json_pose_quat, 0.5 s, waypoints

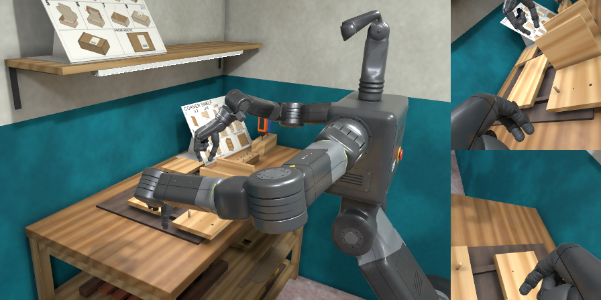R 494 64 213, 3 5 -100, 70 71 5, 8, tips 15 30 125, 15 63 126, 7 43 74, -10 41 66, -22 39 59. L 406 394 163, 15 -21 -97, -55 79 -26, 39, tips 15 -20 124, 24 -74 125, 6 -74 125, -10 -40 65, -21 -39 59. Base. Camera -175 1117 689, 46 -82 -34, -87 -50 3
{"right": {"position": [0.494, 0.064, 0.213], "rotation": [0.004, 0.380, 0.924, 0.026], "gripper": 0.008, "thumb": [0.015, 0.030, 0.125], "index": [0.015, 0.063, 0.126], "middle": [0.007, 0.043, 0.074], "ring": [-0.010, 0.041, 0.066], "little": [-0.022, 0.039, 0.059]}, "left": {"position": [0.406, 0.394, 0.163], "rotation": [0.040, -0.297, 0.946, -0.125], "gripper": 0.039, "thumb": [0.015, -0.020, 0.124], "index": [0.024, -0.074, 0.125], "middle": [0.006, -0.074, 0.125], "ring": [-0.010, -0.040, 0.065], "little": [-0.021, -0.039, 0.059]}, "base": [0.000, 0.000, 0.000]}

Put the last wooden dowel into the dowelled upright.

{"right": {"position": [0.520, -0.123, 0.226], "rotation": [0.001, 0.495, 0.869, 0.016], "thumb": [0.015, 0.030, 0.124], "ring": [-0.010, 0.041, 0.065], "little": [-0.021, 0.039, 0.059]}, "left": {"position": [0.405, 0.394, 0.163], "gripper": 0.038, "ring": [-0.010, -0.040, 0.066]}}
